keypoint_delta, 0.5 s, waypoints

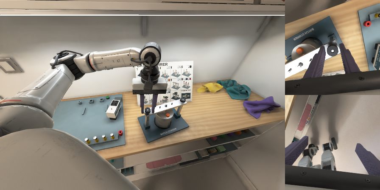R 393 238 6, 0 100 0, 53 0 -85, 128. L 25 352 306, 0 100 0, -100 0 -3, 38. Base. Head 33 40. Camera 1367, 0 64 77, 100 0 0

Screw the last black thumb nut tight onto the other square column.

R500500500 L500500500537500502461499499 B500500500
